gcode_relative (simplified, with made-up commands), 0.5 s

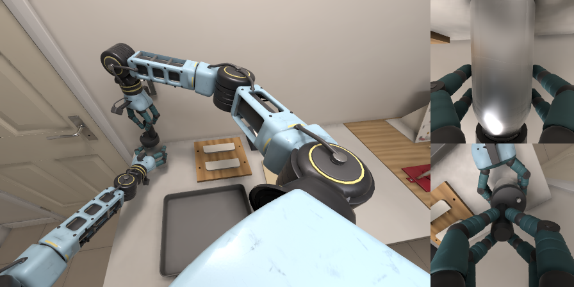R 588 -204 251, 0 0 -100, 94 35 0, 6, tips 19 -11 132, 19 11 131, -19 11 132, -19 -11 131. L 594 -187 96, 58 -73 -35, 78 62 0, 71, tips 19 43 131, 19 -44 131, -19 -43 131, -19 43 131. Base. Head -47 49. Camera 108 -58 642, 45 -48 -76, -73 -68 0

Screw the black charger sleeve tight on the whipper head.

T1 G91 G1 X0.0 Y-0.8 Z-1.3 A0.0 B0.0 C-32.9 S0.0
T1 M100 (thumb) 0.3 5.7 -3.1
T1 M100 (index) 0.0 -8.7 -4.0
T1 M100 (middle) 0.0 -9.4 -4.6
T1 M100 (ring) 0.0 9.1 -3.8
T2 G91 G1 X0.0 Y0.0 Z0.0 A0.0 B0.0 C0.0 S56.0
